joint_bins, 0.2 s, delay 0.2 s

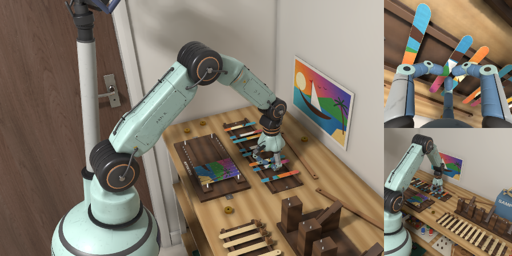R joints -11 36 92 -3 42 -78, 506 108 792, 0 0 -100, -1 100 0, 18, tips 0 -18 132, 13 9 131, -14 9 131. Torso joints 201. Base. Camera -3 -901 1691, 19 82 -54, 95 -28 -10

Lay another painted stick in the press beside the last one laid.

122 114 142 126 129 135 4 128 128 128 128 128 128 129 127 129 128 128 128 128
